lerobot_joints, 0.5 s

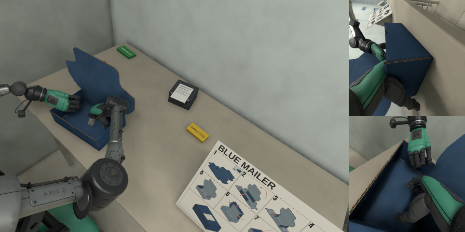R joints 51 26 -67 71 86 -56 -56, 481 -25 17, -3 1 -100, 9 100 0, 79, tips 15 2 124, 21 93 125, 4 99 124, -13 95 122, -27 93 108. L joints 6 34 -27 100 63 -32 -98, 493 126 29, 75 -2 -66, 1 100 -3, 43, tips 16 10 123, 22 -55 125, 5 -41 111, -10 -41 109, -28 -57 109. Torso joints 319. Base. Camera 137 -512 775, 59 25 -76, 52 -84 13
{"right_j1.pos": 51.2, "right_j2.pos": 25.5, "right_j3.pos": -67.5, "right_j4.pos": 70.8, "right_j5.pos": 85.9, "right_j6.pos": -56.5, "right_j7.pos": -55.6, "right_grip.pos": 82, "right_thumb_x.pos": 14.6, "right_thumb_y.pos": 2.3, "right_thumb_z.pos": 124.4, "right_index_x.pos": 21.1, "right_index_y.pos": 93.2, "right_index_z.pos": 125.4, "right_middle_x.pos": 4.3, "right_middle_y.pos": 99.4, "right_middle_z.pos": 124.2, "right_ring_x.pos": -12.6, "right_ring_y.pos": 94.7, "right_ring_z.pos": 121.7, "right_little_x.pos": -27.3, "right_little_y.pos": 93.0, "right_little_z.pos": 107.8, "left_j1.pos": 6.0, "left_j2.pos": 34.2, "left_j3.pos": -27.0, "left_j4.pos": 99.7, "left_j5.pos": 62.7, "left_j6.pos": -32.1, "left_j7.pos": -97.5, "left_grip.pos": 45, "left_thumb_x.pos": 16.1, "left_thumb_y.pos": 9.9, "left_thumb_z.pos": 123.4, "left_index_x.pos": 21.8, "left_index_y.pos": -55.5, "left_index_z.pos": 125.3, "left_middle_x.pos": 5.0, "left_middle_y.pos": -41.5, "left_middle_z.pos": 110.8, "left_ring_x.pos": -10.3, "left_ring_y.pos": -40.6, "left_ring_z.pos": 108.6, "left_little_x.pos": -27.9, "left_little_y.pos": -56.7, "left_little_z.pos": 109.0, "t1.pos": 319.0, "forward.pos": 0.0, "left.pos": 0.0, "turn_left.pos": 0.0}

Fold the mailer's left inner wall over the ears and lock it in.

{"right_j1.pos": 50.8, "right_j2.pos": 24.4, "right_j3.pos": -67.7, "right_j4.pos": 67.8, "right_j5.pos": 86.4, "right_j6.pos": -56.6, "right_j7.pos": -57.4, "right_grip.pos": 82, "right_thumb_x.pos": 15.2, "right_thumb_y.pos": -0.2, "right_thumb_z.pos": 124.4, "right_index_x.pos": 21.1, "right_index_y.pos": 93.4, "right_index_z.pos": 125.4, "right_middle_x.pos": 3.6, "right_middle_y.pos": 93.4, "right_middle_z.pos": 125.7, "right_ring_x.pos": -12.7, "right_ring_y.pos": 95.0, "right_ring_z.pos": 121.2, "right_little_x.pos": -27.8, "right_little_y.pos": 96.1, "right_little_z.pos": 107.0, "left_j1.pos": 7.0, "left_j2.pos": 34.0, "left_j3.pos": -28.9, "left_j4.pos": 94.9, "left_j5.pos": 69.3, "left_j6.pos": -29.1, "left_j7.pos": -104.9, "left_grip.pos": 44, "left_thumb_x.pos": 16.2, "left_thumb_y.pos": 9.5, "left_thumb_z.pos": 123.5, "left_index_x.pos": 21.8, "left_index_y.pos": -55.5, "left_index_z.pos": 125.3, "left_middle_x.pos": 5.0, "left_middle_y.pos": -41.4, "left_middle_z.pos": 113.6, "left_ring_x.pos": -10.4, "left_ring_y.pos": -39.5, "left_ring_z.pos": 108.5, "left_little_x.pos": -27.8, "left_little_y.pos": -56.7, "left_little_z.pos": 109.0, "t1.pos": 317.8, "forward.pos": 0.0, "left.pos": 0.0, "turn_left.pos": 0.0}
